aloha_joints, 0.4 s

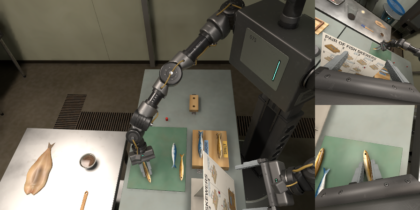R joints 70 -3 -124 25 -25 37 -115, 672 -19 22, 9 54 -84, 99 -16 0, 21. L joints 82 82 -60 130 -58 3 -56, 488 350 415, 60 -47 -64, -42 -87 25, 110. Torso joints 883. Base. Camera 788 520 1164, -24 -59 -77, -88 46 -8
[1.434, 1.434, -1.050, 2.277, -1.018, 0.045, -0.978, 1.00, 1.221, -0.059, -2.173, 0.441, -0.431, 0.642, -2.009, 0.19, 0.883, 0.000, 0.000, 0.000]

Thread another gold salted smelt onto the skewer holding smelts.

[1.434, 1.433, -1.051, 2.278, -1.018, 0.045, -0.978, 1.00, 1.253, -0.029, -2.142, 0.521, -0.456, 0.599, -2.013, 0.14, 0.883, 0.000, 0.000, 0.000]
